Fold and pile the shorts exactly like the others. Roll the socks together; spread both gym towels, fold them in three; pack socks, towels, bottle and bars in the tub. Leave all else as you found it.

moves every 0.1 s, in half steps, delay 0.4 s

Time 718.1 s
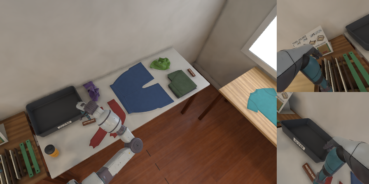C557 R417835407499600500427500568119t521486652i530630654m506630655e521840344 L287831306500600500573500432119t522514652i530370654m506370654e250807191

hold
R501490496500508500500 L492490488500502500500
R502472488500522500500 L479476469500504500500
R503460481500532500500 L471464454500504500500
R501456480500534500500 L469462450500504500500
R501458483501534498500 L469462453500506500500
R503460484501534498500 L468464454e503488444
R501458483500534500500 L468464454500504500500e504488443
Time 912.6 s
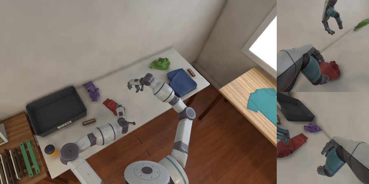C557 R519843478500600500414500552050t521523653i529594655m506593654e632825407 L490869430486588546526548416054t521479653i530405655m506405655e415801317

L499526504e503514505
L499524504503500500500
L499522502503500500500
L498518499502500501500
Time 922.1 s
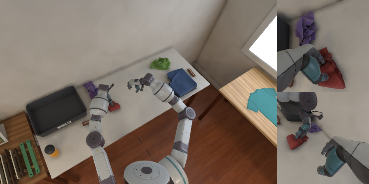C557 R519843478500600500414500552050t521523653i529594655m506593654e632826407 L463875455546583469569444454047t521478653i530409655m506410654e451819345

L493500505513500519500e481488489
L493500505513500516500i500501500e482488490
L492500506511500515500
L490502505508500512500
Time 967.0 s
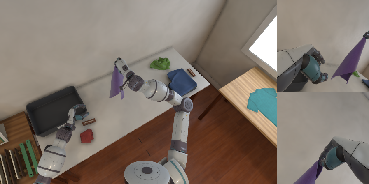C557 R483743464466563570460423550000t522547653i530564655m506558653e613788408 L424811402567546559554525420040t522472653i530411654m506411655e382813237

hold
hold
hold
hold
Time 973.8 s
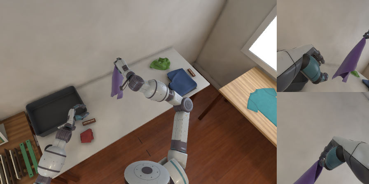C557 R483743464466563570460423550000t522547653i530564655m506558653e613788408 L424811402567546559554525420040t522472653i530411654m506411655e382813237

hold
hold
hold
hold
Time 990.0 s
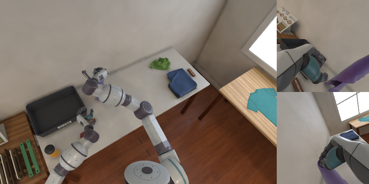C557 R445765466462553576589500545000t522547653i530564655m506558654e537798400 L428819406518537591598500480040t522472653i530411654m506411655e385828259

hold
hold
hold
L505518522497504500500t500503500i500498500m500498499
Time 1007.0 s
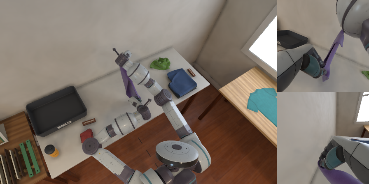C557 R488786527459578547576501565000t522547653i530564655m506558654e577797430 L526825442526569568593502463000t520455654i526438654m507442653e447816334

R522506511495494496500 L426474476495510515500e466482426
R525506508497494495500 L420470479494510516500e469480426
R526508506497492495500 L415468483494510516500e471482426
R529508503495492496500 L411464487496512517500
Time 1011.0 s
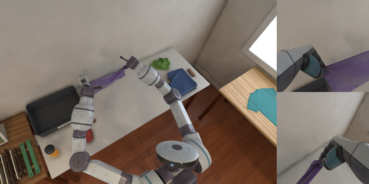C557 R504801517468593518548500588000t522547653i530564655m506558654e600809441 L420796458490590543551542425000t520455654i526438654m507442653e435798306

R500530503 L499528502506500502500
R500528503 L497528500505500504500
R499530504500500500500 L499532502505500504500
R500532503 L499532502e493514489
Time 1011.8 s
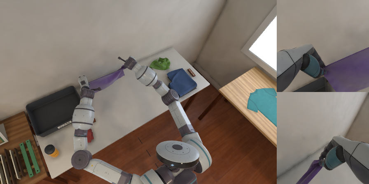C557 R499810522467593518547499588000t522547653i530564655m506558654e596811439 L414810465486588546549546426000t520455654i526438654m507442653e435806310

R519524472 L519526469502500501500
R519530472497500497500 L518532470502500501500
R522536469 L520536467503500503500
R524538463497500497500 L524540463
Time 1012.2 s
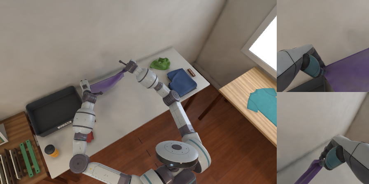C557 R503816518469593518547499588000t522547653i530564655m506558654e601818441 L418816460485586548549549428000t520455654i526438654m507442653e433809304

R527542460497500497500 L527540460502500501500
R528540461 L527540460504502501500e491520458
R527542462497500497500 L525542461e493518459
R525542461 L525544461502500501500e492520457
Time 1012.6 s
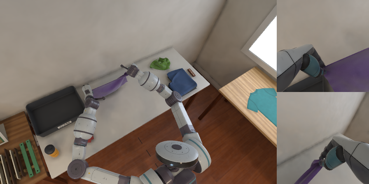C557 R507823511470594517548499588000t522547653i530564655m506558654e607823443 L422823454483585550548551429000t520455654i526438654m507442653e431814297

R525544461498498496500e536528501 L525544461502500501500
R528544461e536526501 L524544460503500503500
R527540460497500497500e533526499 L525540461
R525542461 L525542461502500501500
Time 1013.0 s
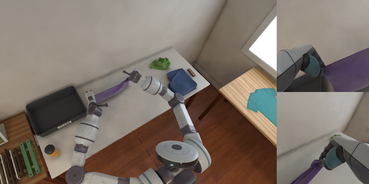C557 R513832503471594517548499588000t522547653i530564655m506558654e615831444 L428832445482584552547553430000t520456654i526439654m507442653e429819287

R524540465497500497500 L524540463502500501500
R524540465 L523542464502500501500
R521538466497500497500 L523538467502500501500
R523538467498500496500e531506500 L521538466502500501500
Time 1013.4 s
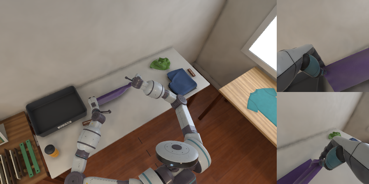C557 R518841494472595516547499588000t522547653i530564655m506558654e623838444 L433841437481582553547556431000t520456654i526439654m507442653e428824279

R523538467498500496500e539488504 L521538466504502501500
R524536465497500497500e541482504 L521538466
R524536465497500497500e540482503 L523540464502500501500
R523536467497500497500e537480503 L524540465502500501500
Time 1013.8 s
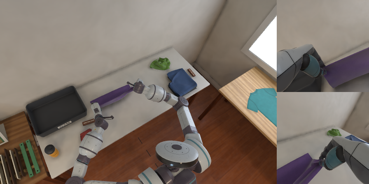C557 R523849487474595515547499588000t522547653i530564655m506558654e629844443 L438849429479581555546557432000t520456654i526439654m507442653e428829272

R523538467497500497500e534480503 L521540466502500501500
R523538467497500497500e533482502 L521538466502500501500
R523538467497500497500e533478502 L521538466503500503500
R523536467497500497500e530476502 L521536466
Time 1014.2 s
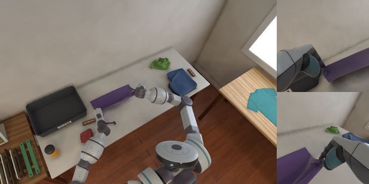C557 R528857480475596515547499588000t522547653i530564655m506558654e637842444 L443858422479580557545559433000t520456654i526439654m507442653e428833265

R522532469e526478501 L522534469502500501500
R519528472497500497500e521486500 L518528473503500503500
R516524475e518484500 L516526475
R516526475e520480501 L515528473502500501500
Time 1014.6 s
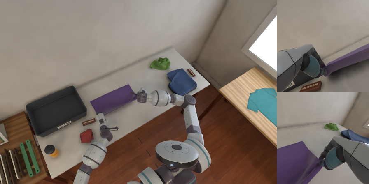C557 R533865473477596514548499588000t522547653i530564655m506558654e644838444 L448866415478578558544561434000t520456654i526439654m507442653e429837259

R518524476500500497500e516488500 L518526473502500501500
R518522476 L516524475502500501500
R510514485 L510514485
R504506495498500499500
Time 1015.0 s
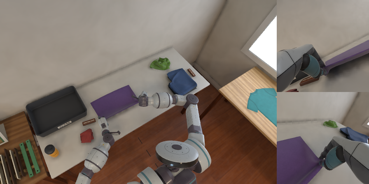C557 R537871467478597513548499588000t522547653i530564655m506558654e649834444 L452871410477577559543563435000t520456654i526439654m507442653e430839254

hold
hold
hold
hold
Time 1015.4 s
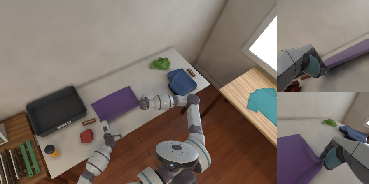C557 R540875463479597513548499588000t522547653i530564655m506558654e652834444 L455876405476576560543564436000t520456654i526439654m507442653e431841250

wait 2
R503506497498500499500 L502506494503498503500
R504514493497498497500 L506512490503498505500
R503518490495498496500e500496500 L509518489503498505500
R504516493495500496500e499488502 L509516489502498504500
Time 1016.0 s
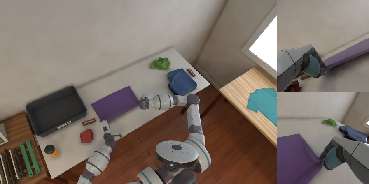C557 R540876463479597512548499588000t522547653i530564655m506558654e652834444 L455876405476576560543564436000t520456654i526439654m507442653e431841251

R503508497e499490502 L505510494500498503500
hold
R501500498 L500500500
hold
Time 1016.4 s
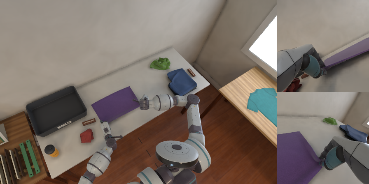C557 R541878461481598510547500588000t522547653i530565655m506558654e652834444 L456878403473574561542566438000t520456654i526439654m507442653e431843250

hold
R502500501t502525490i499483493m501495497 L500498497t504471489i502517493m500504498
R503500503t501512495i500495497m500505499 Lt503484494i502506497m499495500
R505500504t500494499i500511499m500518501 L501496498t501501498i500489501m499488501
Rt499485500i500516500m500523501 L501494498t499510499i496481500m500483501
R503498503t499484501i499517500m500520501 L501494498t501513500i499482500m500485501
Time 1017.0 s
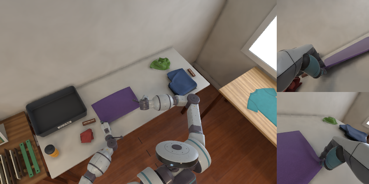C557 R541879461482598509547501588000t522547653i530564655m506558654e652833444 L456879403472574561542567438000t520456654i526439654m507442653e431844250

R504498501i500511500m500510500 L501496498i500487500m500487501
R504498501t500497500i500504500m500503500 L501496498t500503500i500496500m500493501
R503498503 L503496497
R505494504i500499500 L506498490
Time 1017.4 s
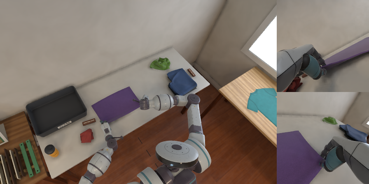C557 R542879461482598509547501588011t522542652i530574654m506574654e652833444 L457878402472574561542567438006t521457653i530429655m506430653e431844250

R505490504 L513498479i500501500
R505480504 L519494472e502490486
R505474504 L520492470e501488483
R505482504 L513496479e500492487
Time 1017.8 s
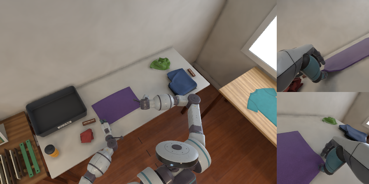C557 R543879462482598509547501588031t521532653i530584655m506584654e653832444 L457877402472574561542567438027t521466653i530418655m506418654e431843249

R502494501
hold
hold
hold
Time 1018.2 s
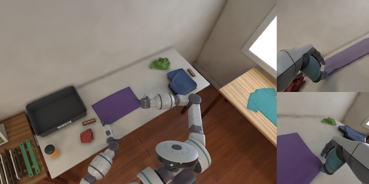C557 R544875463482598509547501588031t521532653i530583655m506584654e654831444 L460876396472574561542567438027t521466653i530419655m506418654e432842246

hold
L501498498
hold
hold
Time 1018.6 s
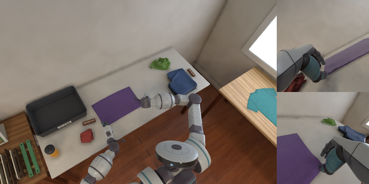C557 R544874463482598509547501588031t521532653i530583655m506584654e655831444 L461876396472574561542567438027t521466653i530419655m506418654e431841245

hold
R502482504501492498500t500496500i500504500m500504500 L503484500494500498500t500504500i500496500m500496500
R502466507500486497500t500493500i500507500m500507500 L506468500491500495500t500507500i500492500m500493500
R503456508498484499500e517472499 L507458498488500492500t500508500i500491500m500492500
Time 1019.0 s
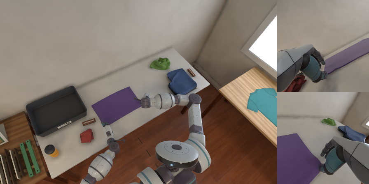C557 R544874463482598509547501588031t521532653i530583655m506584654e655831444 L461876395472574561542567438027t521466653i530419655m506418654e432841245

R503460508498482499500i500504500e523472498 L504460501488500492500
R497462513503476497500 L499462517491502495500
R493470518507470495500 L493466533493506496500
R490470521508468497500 L489466541494508498500
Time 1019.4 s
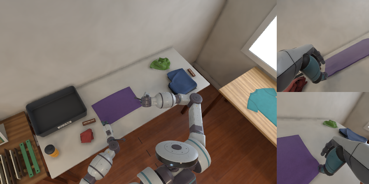C557 R544870464482598508541500591041t521528653i530588655m506589654e656829444 L462872395474577558543563435037t521471653i530413655m506413654e431839245

R492470519510468498500 L491464542494508498500
R493468518510468498500 L492464540494508498500e492476530
R494468519510466498500 L492464540494508498500
R493468520510466498500e528482492 L490466539496506499500
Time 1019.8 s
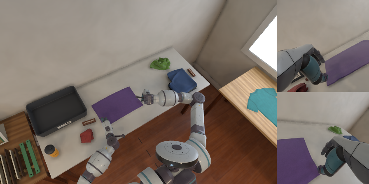C557 R543862467484598507523496597045t521526653i530591655m506591654e660824443 L461864399478582553544557430044t521474653i530409655m506410655e430835249

R492470519510468498500e526484494 L492466540495506496500
R492470519510468498500e525486492 L490464539495508496500
R492470519508466497500 L490466539494508498500
R493468520508466497500 L492464540496508499500
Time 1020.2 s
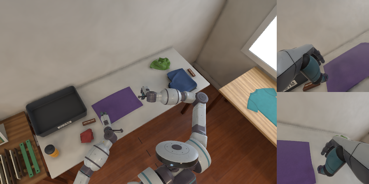C557 R542855471484598510499489599045t521526653i530591655m506591654e665821442 L460857408482584551540553426044t521474653i530409655m506410655e428831256

R494472519510468498500 L492468540496508499500
R492470519508468499500 L491466542496508499500
R492468519508468499500 L489464541494506498500
R493468520510466498500 L492466540495506496500
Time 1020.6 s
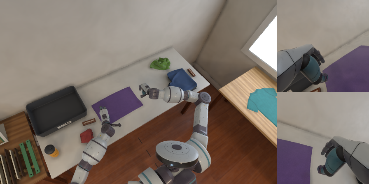C557 R540848475485598513474483595045t521526653i530591655m506591654e669817441 L458850416487587548537549421044t521474653i530409655m506410655e427827263

R493470520508466497500e515486495 L492466540497508497500
R492470519508468497500 L492466540496508499500
R493470518508470499500 L490466536496506499500e503472537
R495480512506480500500 L496480523497504497500
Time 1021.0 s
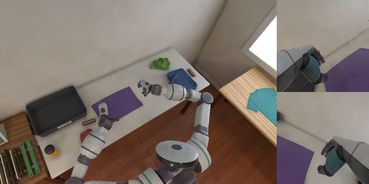C557 R538842479484597516452478585045t521526653i530591655m506591654e673816440 L456842425491589545534545418044t521474653i530409655m506410655e427823271

L499492507
hold
L498500499
hold
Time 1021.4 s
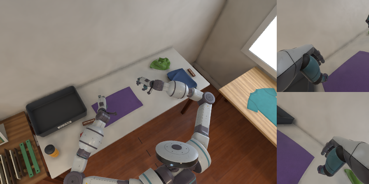C557 R536836483482597518434475570045t521526653i530591655m506591654e676814439 L454835433494590543530542414044t521474653i530409655m506410655e427819279

hold
R502502501 L500502503
hold
R499502502
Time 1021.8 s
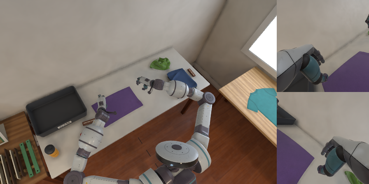C557 R536835483482597519433474569045t521526653i530591655m506591654e676814439 L454835433495590542530542414044t521474653i530409655m506410655e428818280

hold
hold
hold
hold
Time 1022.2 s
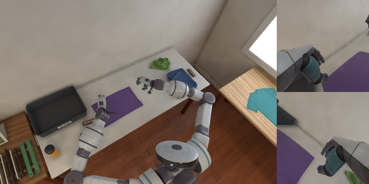C557 R536836483482597518433474569045t521526653i530591655m506591654e676814439 L454836434495590542530542414044t521474653i530409655m506410655e428818280

B500497500
B500494500
B501491500
B501488500
B501484500
B501481500
